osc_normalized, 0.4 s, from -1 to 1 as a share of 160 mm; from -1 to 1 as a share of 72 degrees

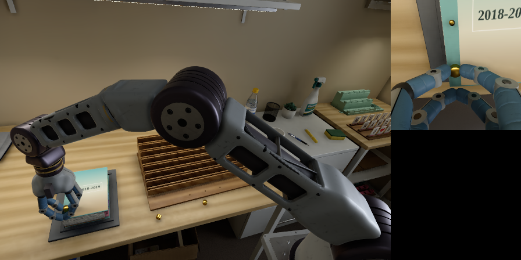R 943 -254 872, -2 11 -99, -99 -12 1, 9, tips 19 -13 146, 18 12 145, -18 5 145, -18 -5 145. Base. Camera 693 164 1458, -19 -79 -58, -98 16 10

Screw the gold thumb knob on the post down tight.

[0.000, 0.000, 0.000, 0.000, 0.000, 0.000, 0.82, -0.005, -0.138, 0.063, 0.019, 0.199, 0.106, 0.000, 0.178, 0.111, 0.000, -0.180, 0.111, 0.000, 0.000, 0.000]
